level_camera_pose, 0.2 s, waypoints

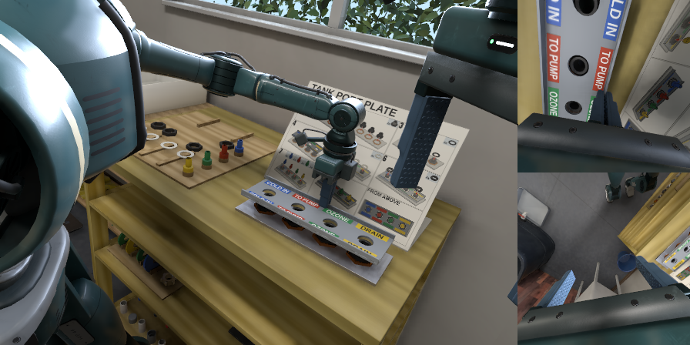R 148 116 193, 0 100 0, -21 0 98, 110. L 211 415 693, 1 100 0, 59 0 81, 3. Base. Camera 1341, 6 46 88, 99 -13 0
R537529298500600500479500598110 L553604423501600500559500581003 B500500500

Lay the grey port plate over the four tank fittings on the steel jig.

L553605423500600500559500581000
